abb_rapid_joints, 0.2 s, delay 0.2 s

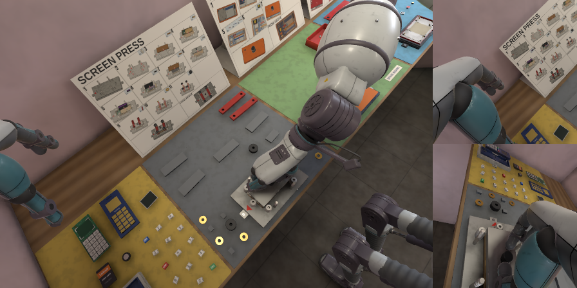R joints 136 14 -101 125 62 -53 57, 480 242 42, -1 0 -100, 40 92 0, 14, tips 24 34 133, 26 82 135, 9 55 87. L joints 20 108 31 89 113 -67 -10, 704 582 326, 0 0 -100, -95 30 0, 119, tips 21 14 152, 30 -130 154, 6 -130 154. Torso joints 280. Camera 395 442 648, 41 -26 -88, -68 -72 -10
T_ROB_R: MoveAbsJ [136.1,13.7,-101.3,124.7,62.5,-52.5,56.7], vmax, fine, tool0;
T_ROB_R: g_MoveTo 13.5;
T_ROB_R: Set_thumb [24.1,34.4,133.2];
T_ROB_R: Set_index [25.7,81.6,135.3];
T_ROB_R: Set_middle [8.6,55.0,87.2];
T_ROB_L: MoveAbsJ [20.3,107.5,30.6,88.8,113.5,-67.4,-10.4], vmax, fine, tool0;
T_ROB_L: g_MoveTo 119.0;
T_ROB_L: Set_thumb [21.4,13.6,151.9];
T_ROB_L: Set_index [29.9,-129.6,153.6];
T_ROB_L: Set_middle [5.8,-130.1,154.5];
Set_torso [280.4];

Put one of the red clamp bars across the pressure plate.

T_ROB_R: MoveAbsJ [138.5,15.7,-99.6,124.5,62.1,-61.1,70.1], vmax, fine, tool0;
T_ROB_R: g_MoveTo 14.7;
T_ROB_R: Set_thumb [24.1,33.1,132.7];
T_ROB_R: Set_index [25.9,82.9,134.9];
T_ROB_R: Set_middle [8.6,54.0,92.2];
T_ROB_L: MoveAbsJ [20.1,107.7,30.6,88.7,113.5,-67.2,-10.4], vmax, fine, tool0;
T_ROB_L: Set_thumb [21.4,13.5,151.9];
